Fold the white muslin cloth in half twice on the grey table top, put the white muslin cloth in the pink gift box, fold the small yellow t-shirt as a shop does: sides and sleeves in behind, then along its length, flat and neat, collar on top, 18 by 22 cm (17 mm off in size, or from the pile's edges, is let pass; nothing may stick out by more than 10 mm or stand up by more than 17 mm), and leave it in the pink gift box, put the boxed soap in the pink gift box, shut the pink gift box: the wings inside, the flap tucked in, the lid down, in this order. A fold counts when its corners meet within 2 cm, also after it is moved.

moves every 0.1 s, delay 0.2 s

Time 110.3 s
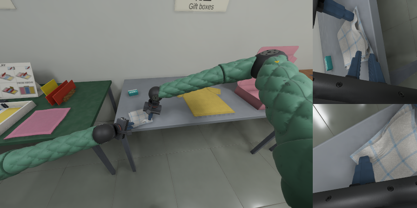C539 R487637378479598501403479509000e614535359 L460633359538559571472580447016e323609272

L498487500484495495500
L499485499484495495500
L499486499483495495496
L500489499483495496500
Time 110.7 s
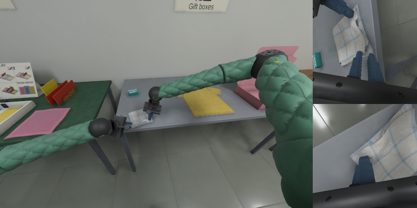C539 R487637378479598501403479509000e614535359 L458629359539570560482569430013e323604277

L501493499483494497500
L503495501484493499500
L505497503484492500500
L507498505484491501500
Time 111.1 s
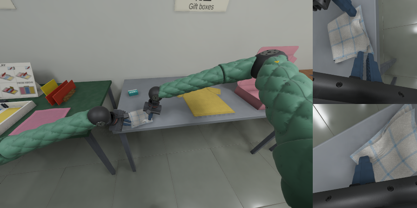C539 R487637378479598501403479509000e614535359 L458625359539580546490553416008e324601281

L508499507484491501503
L509498508484491501503
L510498509484492501492
L512498509485492501500
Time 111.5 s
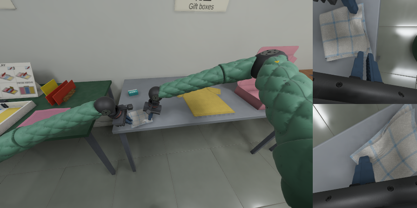C539 R487637378479598501403479509000e614535359 L460625361533590529503529404009e332602295

L512499509485492500500
L510498508488493500500
L507499506492495501500e511500515
L504499502496498501500
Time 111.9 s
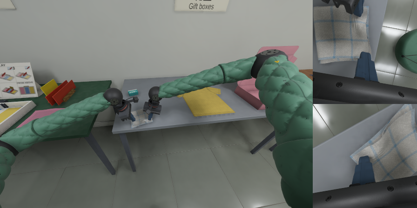C539 R487637378479598501403479509000e614535359 L464625365531594514513510401000e338603303

L502498500
hold
hold
L503500501501498496500
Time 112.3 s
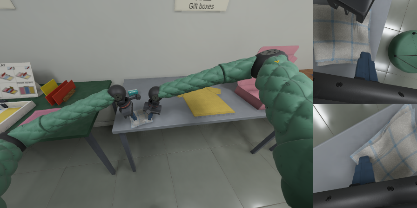C539 R487637378479598501403479509000e614535358 L466625367530595508517503401000e341603307

L507501502502496492510
L509502503502494489506
L511502503503492487507
L511502504504491486500
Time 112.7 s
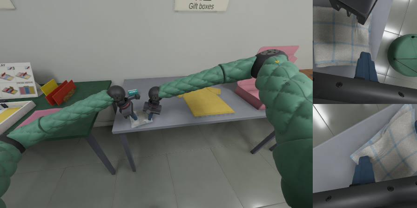C539 R487637378479598501403479509000e614535358 L467625367536593510521503402000e340606304

L511502503503492485506
L511502503503492485500
L511503503503492486500
L514505504
